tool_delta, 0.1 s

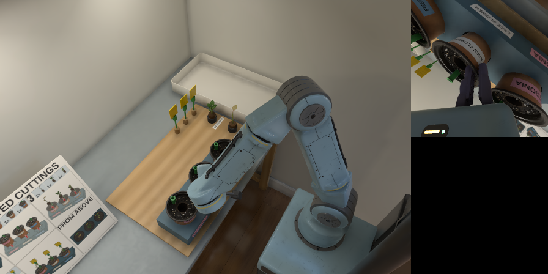R -30 885 496, -4 84 54, 6 54 -84, 9. Base. Camera 1797, -3 78 62, 100 4 0

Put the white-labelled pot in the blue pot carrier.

R500504506500500500491
